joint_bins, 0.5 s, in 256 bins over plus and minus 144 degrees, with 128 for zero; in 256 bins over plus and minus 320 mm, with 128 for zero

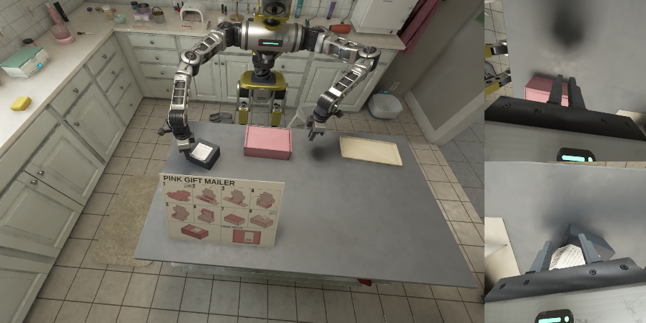R joints 91 30 -111 36 107 -77 -101, 605 -358 956, 2 -1 -100, -97 -26 -2, 50. L joints 101 40 -109 87 99 -78 -47, 502 212 997, 0 0 -100, 100 -4 0, 12. Torso joints 468. Base. Camera 1146 -100 1715, -56 -1 -83, -5 100 3

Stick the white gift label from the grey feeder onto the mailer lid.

129 127 127 130 128 127 155 83 128 128 128 128 128 128 128 28 130 128 128 128
